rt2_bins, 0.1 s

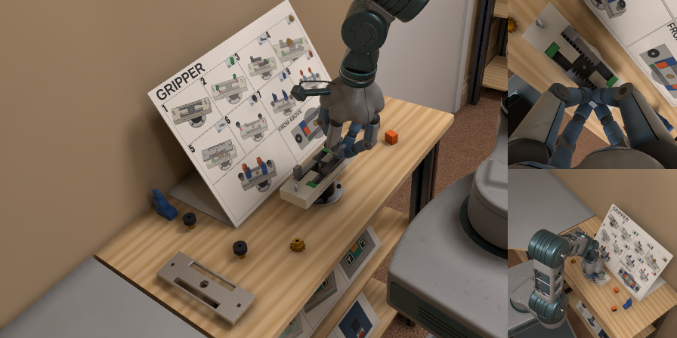R 395 -15 98, 18 5 -98, 15 -99 -2, 8, tips 0 -12 158, 12 0 157, 0 15 158, -12 0 157. Base. Camera -123 581 722, 62 -46 -64, -68 -72 -14

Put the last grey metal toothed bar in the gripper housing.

0 129 128 127 127 136 128 255 128 128 128 128 128 128 128 128 128 128 128 128 128 128 128
